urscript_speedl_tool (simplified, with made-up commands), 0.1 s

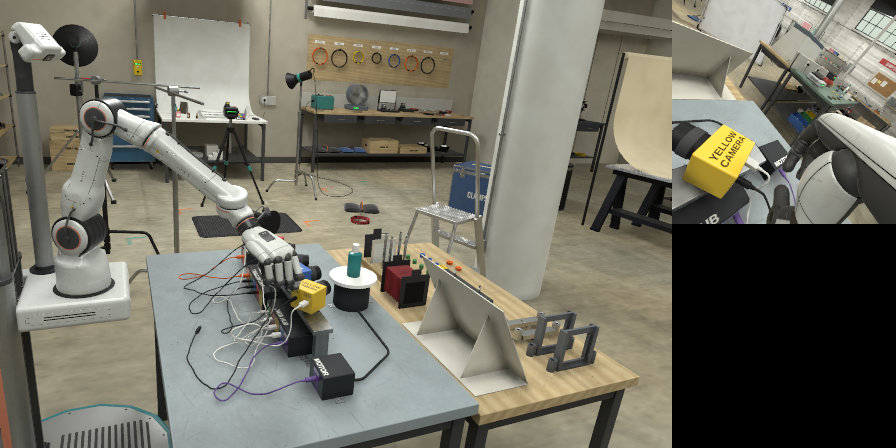R -101 631 1287, 18 98 -8, 78 -19 -60, 10, tips 24 44 154, 25 89 157, 9 62 105, -14 57 94, -30 56 84. Base. Camera 836, 2 31 95, 100 -8 0

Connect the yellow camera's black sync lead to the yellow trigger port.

speedl(in_tool([-0.001, 0.013, 0.011, 0.00, 0.00, 0.00]), a=5)
rq_move(238)
set_thumb([0.000, 0.000, 0.000])
set_index([0.000, 0.000, 0.000])
set_middle([0.000, 0.000, 0.000])
set_ring([0.000, 0.000, 0.000])
set_little([0.000, 0.000, 0.000])
set_base([-0.011, 0.037, 0.00])
